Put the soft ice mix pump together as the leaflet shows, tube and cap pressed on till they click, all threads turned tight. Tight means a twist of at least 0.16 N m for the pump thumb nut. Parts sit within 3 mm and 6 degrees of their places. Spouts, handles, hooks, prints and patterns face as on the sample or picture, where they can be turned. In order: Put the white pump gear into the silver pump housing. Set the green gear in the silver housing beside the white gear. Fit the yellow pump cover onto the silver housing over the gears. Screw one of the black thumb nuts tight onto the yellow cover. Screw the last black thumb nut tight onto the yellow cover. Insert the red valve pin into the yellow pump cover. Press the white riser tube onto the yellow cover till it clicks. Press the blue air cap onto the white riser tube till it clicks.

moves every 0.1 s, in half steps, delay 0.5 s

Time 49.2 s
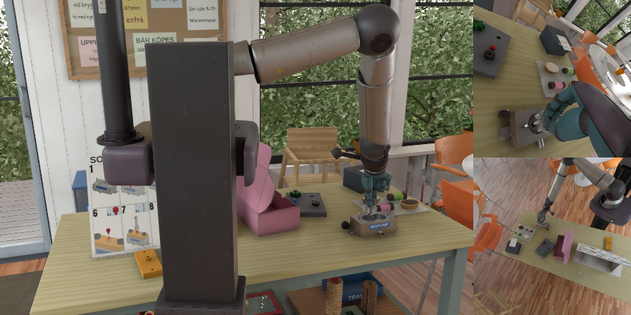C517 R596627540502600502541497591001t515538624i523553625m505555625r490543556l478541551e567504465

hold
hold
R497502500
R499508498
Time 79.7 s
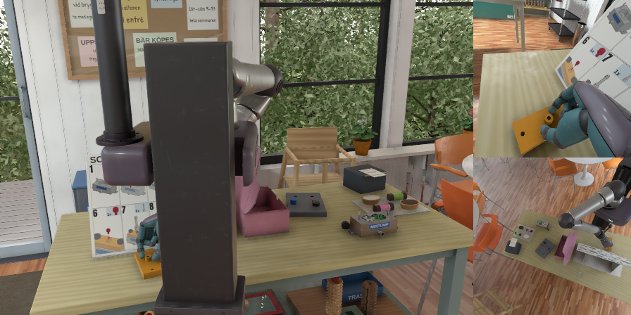C517 R438643496483590461409500541012t516527624i515566625m506543574r490540566l478539559e519536550

Rt500505500i500501500
hold
Rt499501500i500498500
Rt500512496i502486496m500500498r500500499l501500499
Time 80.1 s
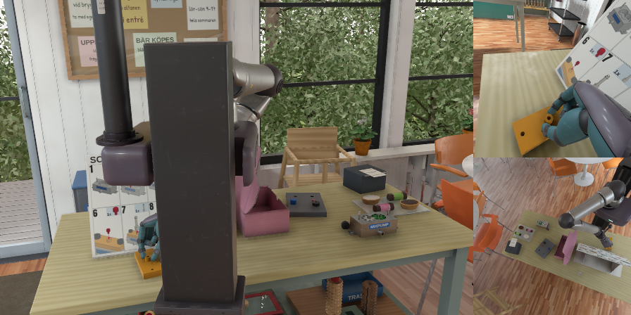C517 R438643496483590461409500541007t516531624i515562626m506543575r490540566l478539559e519536550

Rt502525490i505473489m500500497r500500497l501500497
Rt504534483i507466482m500500497
Rm500500497r500500497
Rt503533483m500500497r500500497l501500498
Rt502526488i505474488m500500497l501501498
Rt500518493i503481493m500500497r500500497l501501498
Rt500515495i502485495m500500497r500500497l500500498
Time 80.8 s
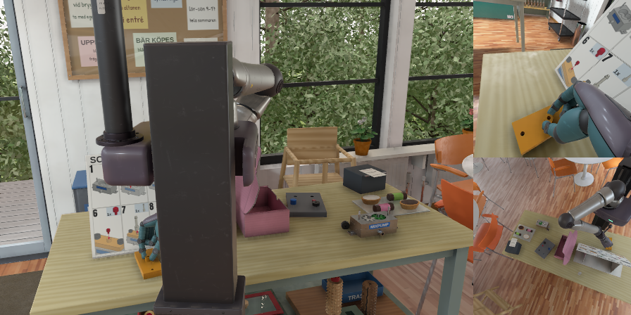C517 R438643496483590461409500541002t516535624i515560625m506544572r490540564l479539558e519536550

Rm500500497l500500498
R506490498m500500497r500501497l500500498
R516472495t502519493i504481493m500500497
R543462489500502500500t502516494i503484494m500500497l500501499
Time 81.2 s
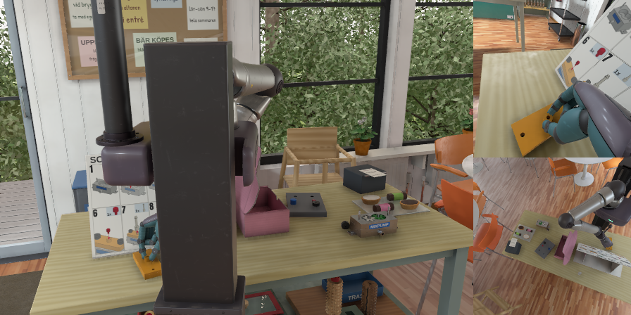C517 R438643496483591461409500541001t516536624i516560625m507544569r490540561l479540555e519536550

R580464485502504499500t504515495m500501498r499501499l500501499
R612476480502506499500t505517494i502482493
R631486478501510502500t506520493i503479492r499502499l500501499
R634494475498512501500t505524491i503476490e656458345
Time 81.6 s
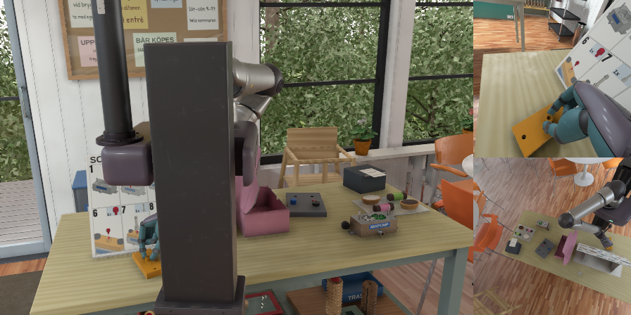C517 R438643496483591461409500541002t514535624i515561625m507544566r491541557l479540552e519536550

R632500477500516500500t506527488i503473487e605448378
R629502476499518498500t507531485i502468483e544440437
R629500479497520500500t510531485i503467482e510440477
R632496479496522501500e500444490
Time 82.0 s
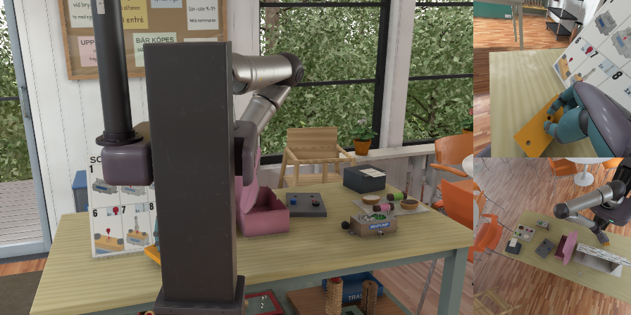C517 R449637494482591462410500543002t514536624i517560625m507545563r490542556l479541551e532528543

R635492480495526504500t511532484e501454489
R636490478495530504500e508466478
R637488480495532504500i507468484e512476473
R637484483495534504500e517478463
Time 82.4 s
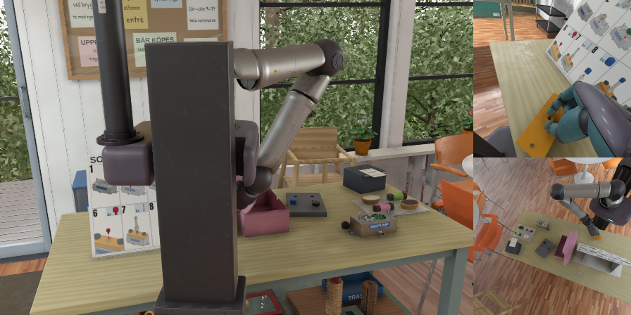C517 R476637491478591465415500553001t512537624i517560625m507545563r490543556l478542551e554520522

R636482484494536505500t502532484i507468483e519484462
R635478487495540507500e522488454
R636476491495542507500e522492454
R634474495497544505500t500531484e523494449
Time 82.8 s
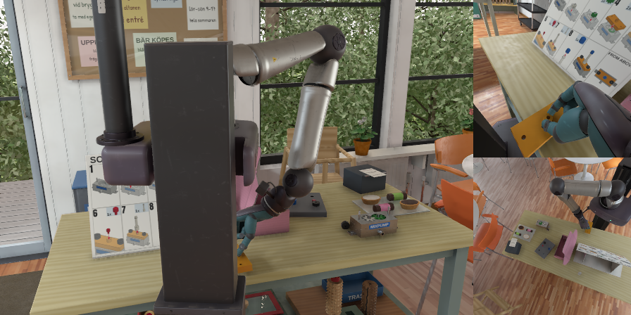C517 R499636488470590467425500566001t519536624i516560625m507545563r490543556l478542551e554511519

R632470499497544505500e521494450
R631468503498546504500e520494448
R627466509498546504500e517492451
R622464515498546504500
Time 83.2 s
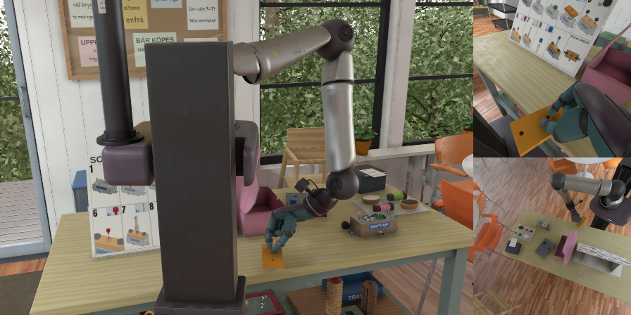C517 R523633486460587472442500581001t520537624i516560625m507545563r490543556l478542551e558508512

R618462523500546503500t500531485i507467483
R616460533501548502500
R612460544500548500500
R608462555500548497500
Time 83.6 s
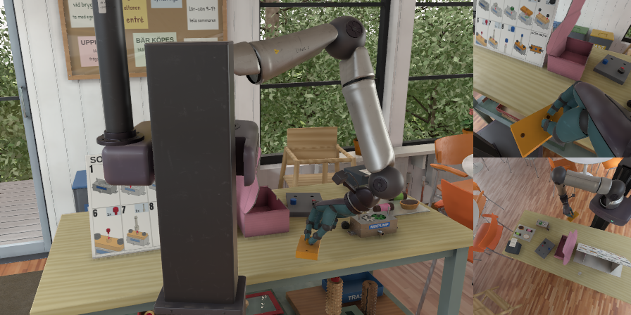C517 R543628486452585481463500593001t519537624i516560625m507545563r490543556l478542551e562507503

R602464567499546496500
R595468580501546494500e494478502
R586472592499546493500t507531485e490476513
R577478603499544493500e486476521
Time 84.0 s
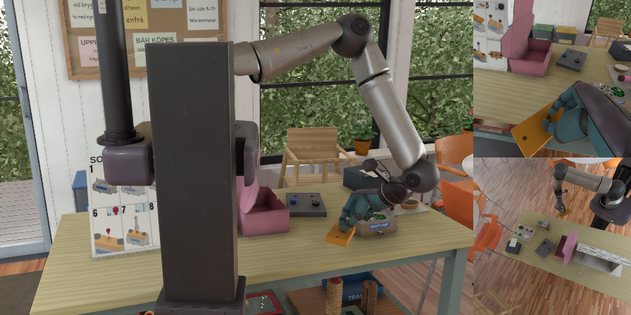C517 R567621492446584497494500600001t516537624i516560625m507545563r490543556l478542551e564506497

R566488611498544491500
R556496619497542490500
R543508622496538488500
R531518613496532488500t508531485
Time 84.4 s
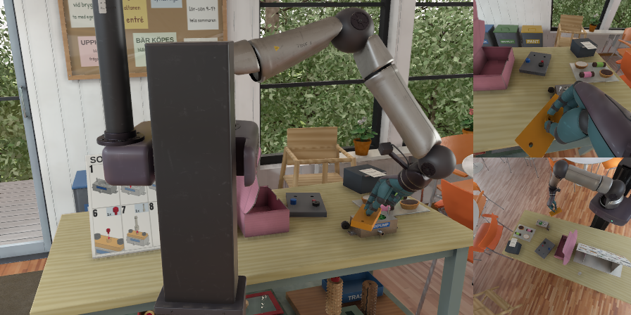C517 R583616503448585509519500598001t512537624i516560625m507545563r490543556l478542551e563503496

R519528587495526491500
R509536559497518492500
R502542529
R499536511
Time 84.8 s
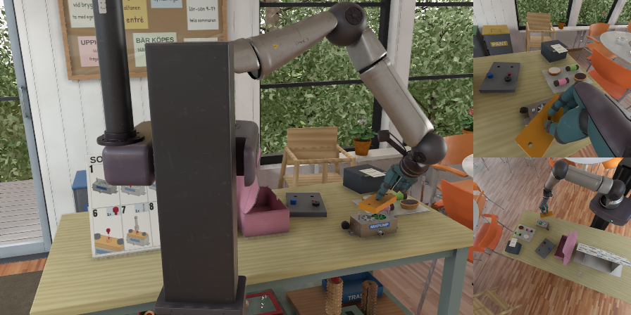C517 R598614525457588522547500589001t513537624i516560625m507545563r490543556l478542551e561499501

R497522500
hold
hold
hold
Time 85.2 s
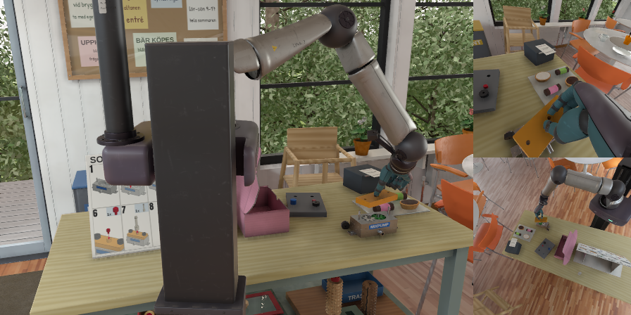C517 R602618539464590526558500581001t514536624i516560625m507545563r490543556l478542551e558500508

R499498498
hold
R500498497501500507500
R502498499500500516500
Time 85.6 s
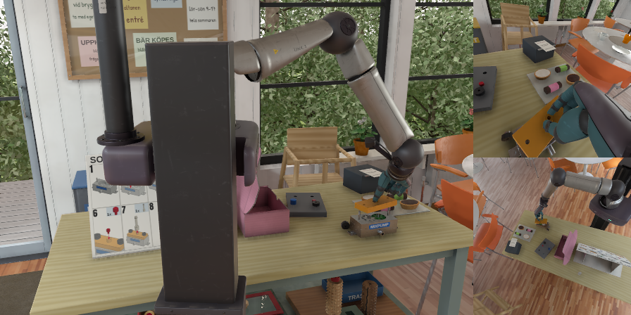C517 R602623541466590526559499580001t515536624i516560625m507545563r490543556l478542551e558504509

R506500498501500527500
R507502499501498537500
R510502497501498543500
R510502497501498546500
R509504498502498547500
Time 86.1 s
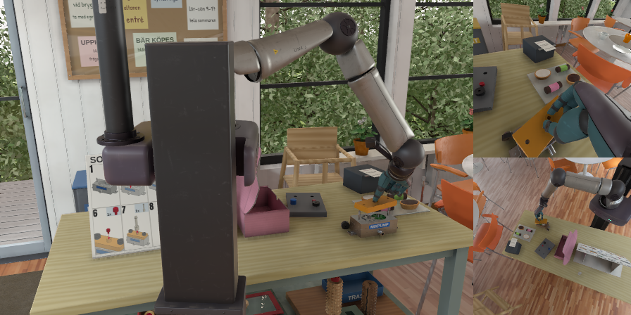C517 R602623541464589526559500580001t515536624i516560625m507545563r490543556l478542551e558504509

R509504498502498547500t507532485
R507504499501498543500
R506504498500500538500
R502510499500500526500
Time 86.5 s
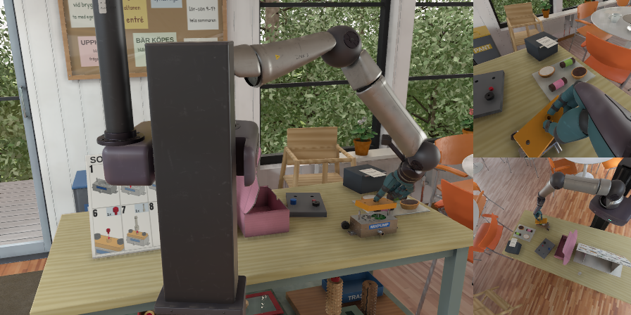C517 R603623541445579526557513581001t515536624i516560625m507545563r490543556l478542551e561512508

R500516497500500516500
R499514498
hold
Rt509534483i507469484
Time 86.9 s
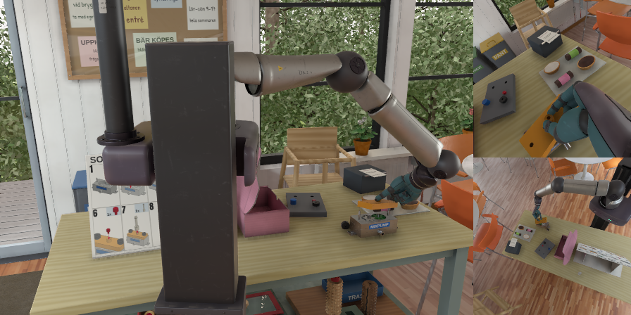C517 R604623541427563525551526582001t515536624i516560625m507545563r490543556l478542551e564527504

hold
hold
R497490500
R497480500
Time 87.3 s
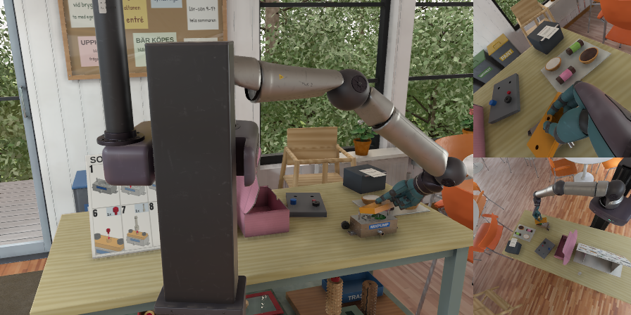C517 R604625541420554525547532582002t514535624i516559625m507545563r490543556l478542551e564537500

R496476501499504493500
R494480499499506486500
R490484497497510477500
R489486499496514470500e488408527
R486484498494516464500e484398525
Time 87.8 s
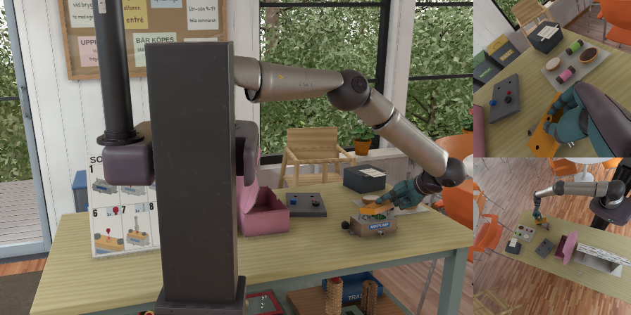C517 R604625541420554525547532582002t514535624i516559625m507545563r490543556l478542551e564537499

R486484498494518461500
R483484498495516458500
R483484498495516458500
R483486498494516461500
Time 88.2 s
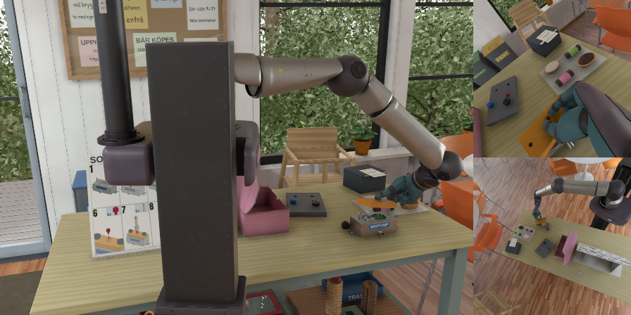C517 R604623541423558527551530581002t516535624i516559625m507545563r490543556l478542551e564527503

R485486497494516464500t501532484
R488490497495514471500
R490492497497510480500
R493496498498504488500
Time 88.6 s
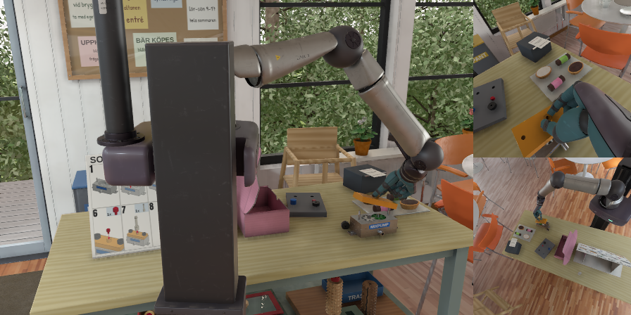C517 R603621541441574532564520574001t520536624i516559625m507545563r490543556l478542551e561510507

hold
R499496498500500497500t500532484i507469483
hold
Rt499532484
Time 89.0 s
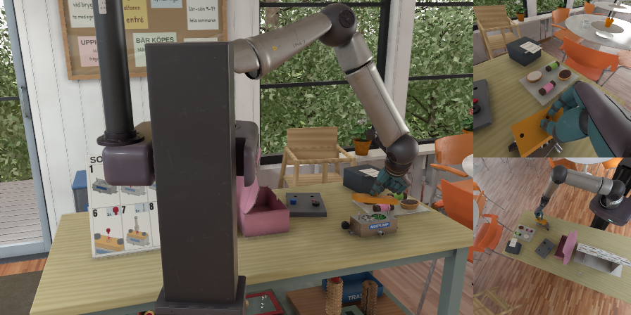C517 R601619541465587535575504566001t521536624i516559625m507545563r490543556l478542551e557499508

Rt498530486i506470485
R499502498502496503500t498527488i505473487
R499506498505492503500t499524490i505475489
R500510497508488507500t501523491i505476489
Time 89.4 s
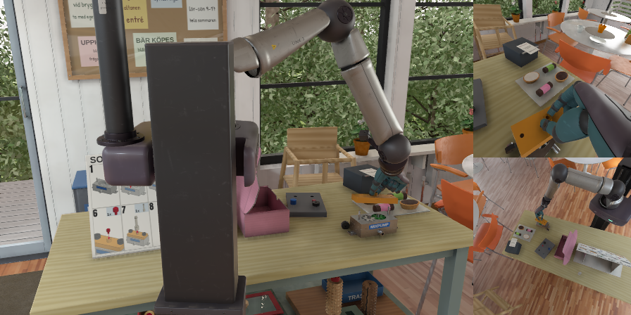C517 R601619541470589534576500565001t521536624i516559625m507545563r490543556l478542551e556497509

R500512497509486508500t503522491i504477490
R499510498508486507500t504521492i504479491
R498508497507490505500
R498504497t504520492
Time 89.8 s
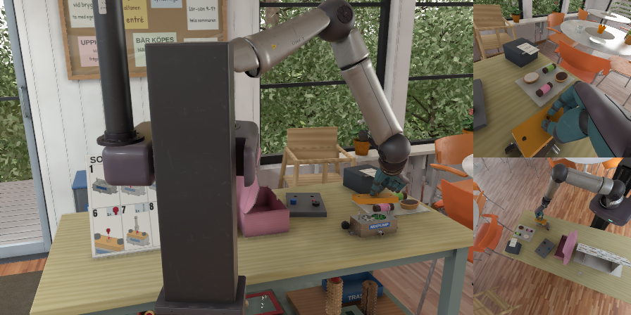C517 R601619541470589535576500565001t517536624i516560625m507545563r490543556l478542551e556497509

Rt503520493i503480492
hold
Rt503519493
hold
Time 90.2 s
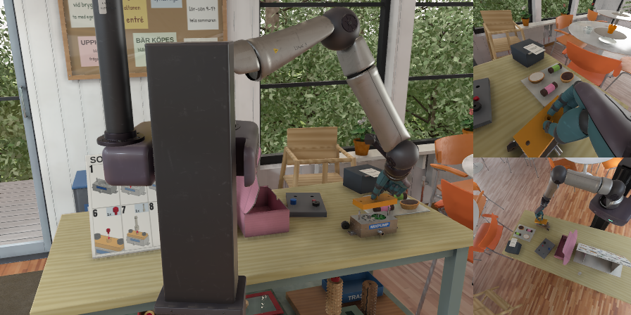C517 R601621541464586536571500571002t515535624i516560625m507545563r490543556l478542551e559502507

Ri503481492
hold
hold
R497496500
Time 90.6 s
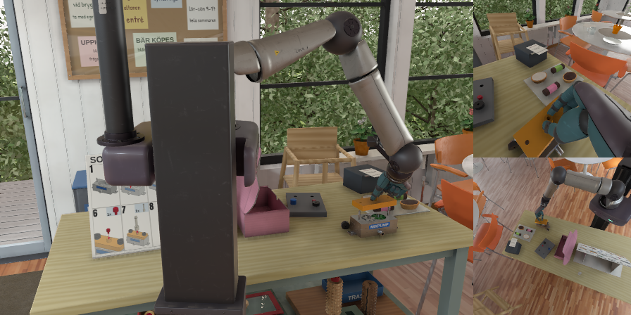C517 R601622541462585537569500572002t515535624i516560625m507545563r490543556l478542551e560504506

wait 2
R498498497500504500500
R498498494502508499500
R498498494503512498500
R498500494504514499500
R498506497
R498512497
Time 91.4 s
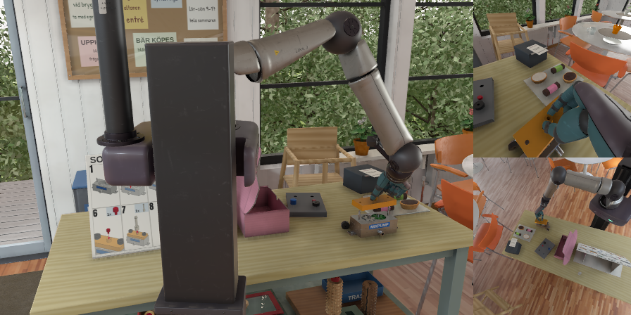C517 R601622541462585537569500572002t515535624i516560625m507545563r490543556l478542551e560504506

hold
hold
hold
R498498497
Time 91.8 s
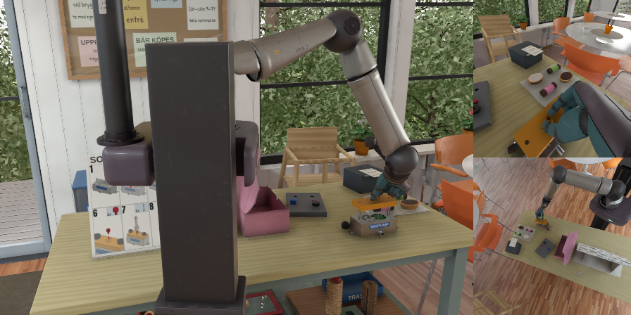C517 R601622541465585540573498568002t515535624i516560625m507545563r490543556l478542551e560503505

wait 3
R499500498
R499504498
R499510498
R499512498
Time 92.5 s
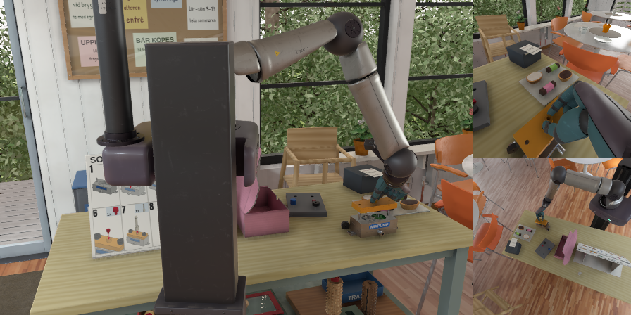C517 R601624541465584541575498566002t515535624i516560625m507545563r490543556l478542551e560505505

R499512498
R499510498
R498510497
R498510497
R498510497
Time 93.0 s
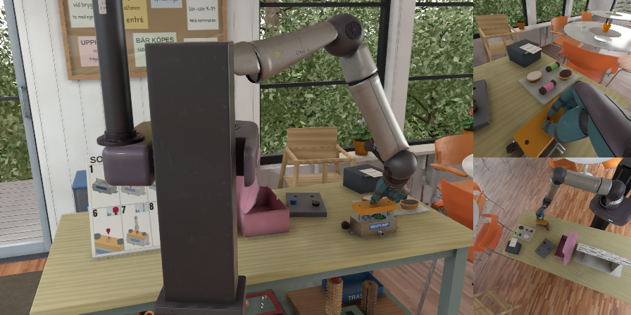C517 R601625541465584541575498566002t515535624i516560625m507545563r490543556l478542551e561505505

R497510500
R497512500
R499512498
R499512498
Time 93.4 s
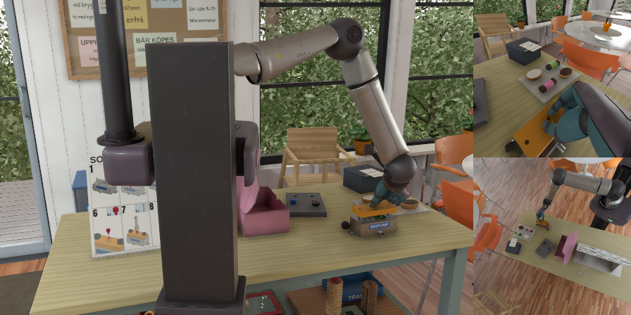C517 R601628541465584541575498566002t515535624i516560625m507545563r490543556l478542551e561508505

R499510498
R497510500
hold
hold
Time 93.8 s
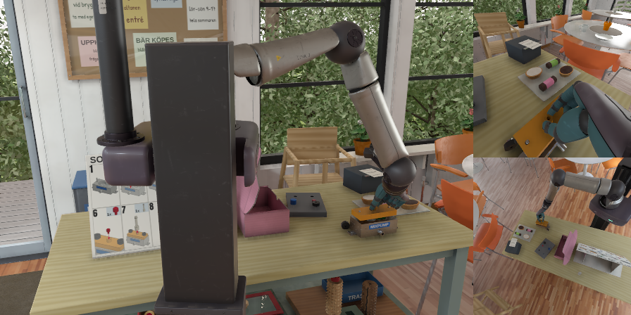C517 R601630541465584541575498566002t515535624i516560625m507545563r490543556l478542551e562510505

Rt503518494i503483494
Rt501508498i501492498
Rt500499500i500501500
Rt500497500i500502500
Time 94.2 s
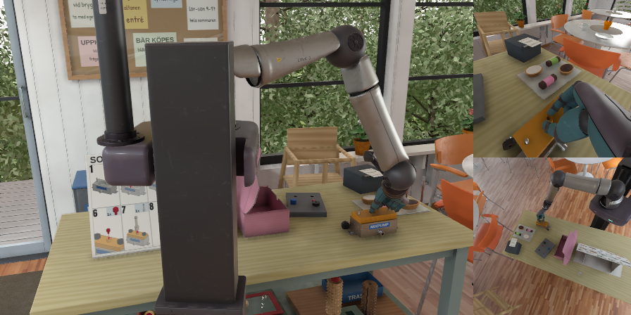C517 R601632541465584541575498566002t516535624i516560625m507545563r490543556l478542551e562512505

Rt500495500i500504500
Rt499491500i499508500m500500502r500499502l500499501
Rt498490500m500500504r500498506l501498505
Rt498490500i500507500m500499504r500499505l500499504
Rt498492500i500505500m500499507r500499503l500499503
Rt498494500m499500504r500498504l501498503
Rt497496500i500499500m499500506l501498503
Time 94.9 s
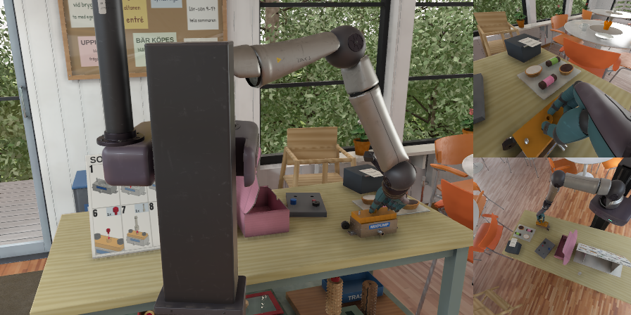C517 R601632541465584541575498566006t517533624i516562626m507545563r490543556l478542551e562512505

Rt497496500i500499500r500500505l501500504
Rt499506499i501492498m500500502r500501502l500501502
R498502497t500515497i502486496m500500498r500501498l500501499
Rt501521496i502481495m500500497l501500497
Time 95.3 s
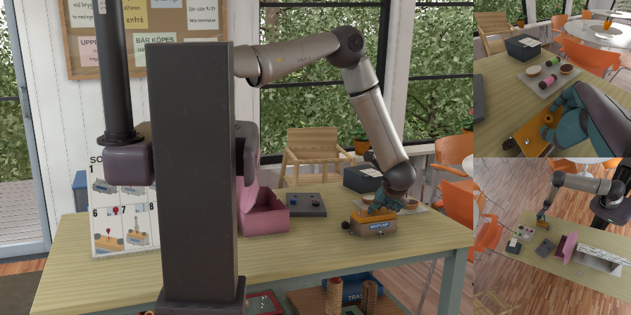C517 R601632541465584541575498566018t516524624i515570625m507544568r490541561l478540555e562512505

R499494498m500500497r500500497l501501497
R497486500t500507499i500493499m500500497r500500497l501501498
R497480500t499502500i500498500m500500497l500500498
R499478498t500496501i500504501m500500497r500500497l500500498
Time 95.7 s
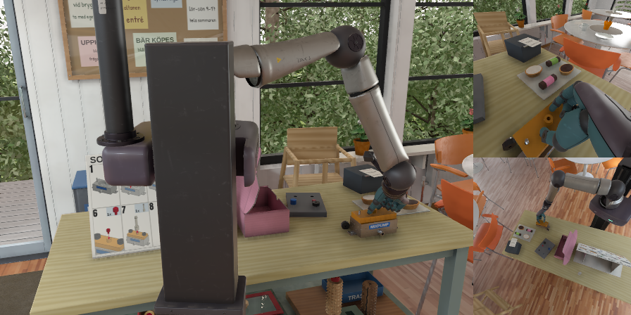C517 R601632541465584541575498566019t516523624i515570625m506544573r490540566l479539559e562512505

R498482497m500500497r500501498
Rt501500500i500499500m500500499l500501499
Rt500494501i499505501m500500506r500500505l500499505
Rl500499505
